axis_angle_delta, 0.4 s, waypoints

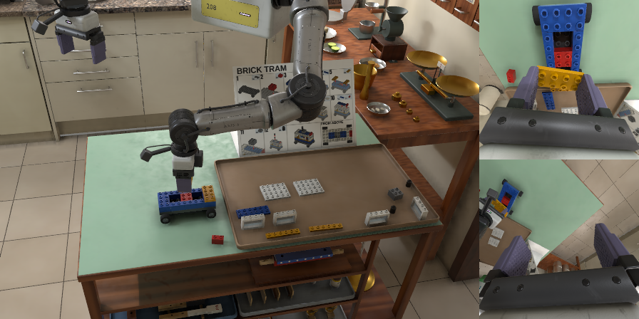R 593 -139 437, 0 0 -100, 0 -100 0, 94. L 570 140 121, 0 0 -100, -89 -45 0, 56. Base. Camera 1385 711 958, -71 -36 -61, -47 88 4

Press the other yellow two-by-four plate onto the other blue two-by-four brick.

right position: 0.0 0.0 0.0
left position: 3.4 -5.2 -2.3; rotation: 0.00 -0.01 1.00 12.7; gripper: 4.7
base: 0.0 0.0 0.0
